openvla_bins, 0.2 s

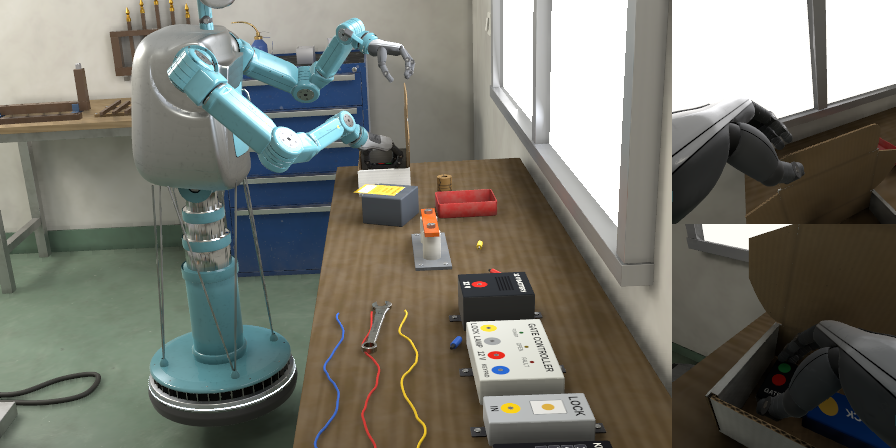R 140 -186 2586, 14 61 78, 99 -14 -6, 61, tips 16 7 124, 21 80 125, 4 86 125. L 182 -434 2504, 22 93 -30, -95 27 14, 32, tips 15 -23 125, 21 -70 125, 4 -70 125. Base. Camera 713, -6 -94 -32

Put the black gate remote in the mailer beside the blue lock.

129 140 132 128 128 128 123 128 128 128 128 128 128 128 128 128 133 131 129 128 129 125 85 128 128 128 128 128 128 128 128 128 128 128 128
